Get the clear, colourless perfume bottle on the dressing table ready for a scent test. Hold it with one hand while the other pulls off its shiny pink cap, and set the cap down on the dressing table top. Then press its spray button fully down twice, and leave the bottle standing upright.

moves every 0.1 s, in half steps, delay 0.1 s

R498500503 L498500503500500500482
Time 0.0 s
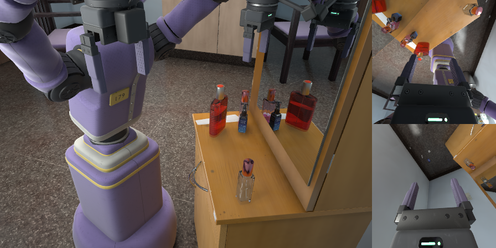C535 R477546339500600500563500578068e431525357 L539561404500600500437500423068e521530455

R498502503 L497500500
R500504503503504500500 L498500499
R504510505508508499500 L496502495
R507518508512512497500e510518483 L496504489498500499500
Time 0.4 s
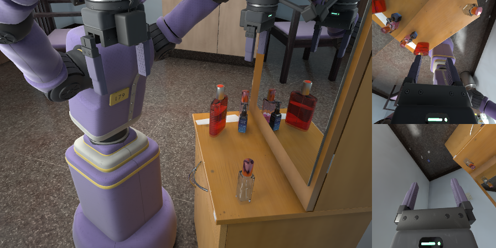C535 R478547339500600502565499576068e431526356 L539561404500600500437500423050e521530455

R512532511521520495500 L495510479497500498500
R520548517532530494500 L494514468498500496500
R526558519539538494500 L491518461498500496500
R529560519542540494500 L490520460497500498500
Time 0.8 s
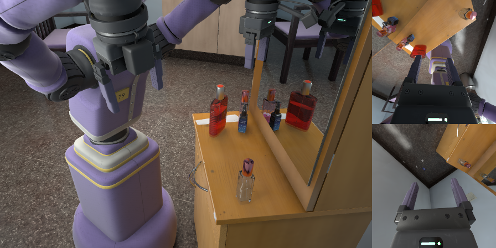C535 R482556341506598520577483561068e430530352 L538564398502600499437501423050e521531452

R530558520540540492500 L490522463497500498500
R529558521540540492500 L492522464495500496500
R530556520542540491500 L492522464495500496500
R531556518542540491500 L492524464497500498500
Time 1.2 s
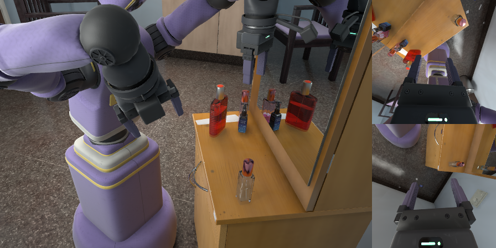C535 R489569345521587545590464527068e428539345 L537569389504600497437500423050e521532445

R533556519542540491500 L492526464498500496500
R533554519540540492500 L493528465496500495500
R533554519540542492500 L494528468495500496500e495512466
R536554519542542491500 L493528470497500498500
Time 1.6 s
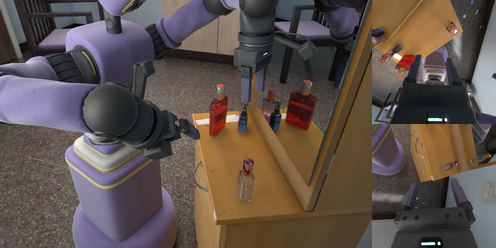C535 R496582349542568560589457486068e423549340 L535575380507600495437501422050e520535438

R537552517542540491500 L494530471497500498500
R535552516540540492500 L494534471495500496500
R537552517540542492500 L495534474495500496500
R537552517540542492500 L493534475497500498500
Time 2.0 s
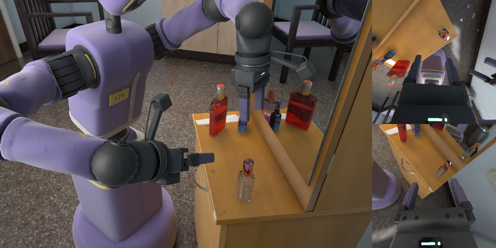C535 R505594352565545562576463447068e420559338 L534583373509599493437500422050e519537433

R537550517540540492500 L493536475498500496500
R537550517540540492500 L495536476496500495500
R537546517538538493500 L497534480
R533540517533534492500 L496532485497500498500
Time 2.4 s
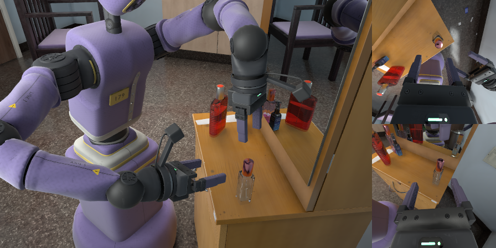C535 R513605355584523550554481418068e421572337 L533591366512599491437500422050e518541428

R527534515526530495500 L496526489497500498500
R522526514522524497500 L495520494
R514518511517516497500 L498514496498502499500
R510512507510512497500 L498510499
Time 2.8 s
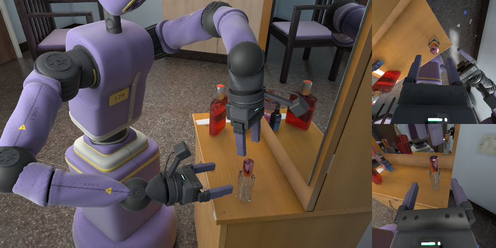C535 R519612358593511536536497407068e422587339 L532596363513599490437500422050e518545425

R505506506506508499500 L499506502498500499500
hold
hold
R500498503
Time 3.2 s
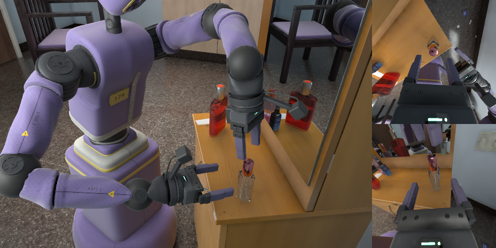C535 R520613358594509532532500405068e422592341 L532598363513598489437500423050e518545424

hold
hold
L497498508
hold
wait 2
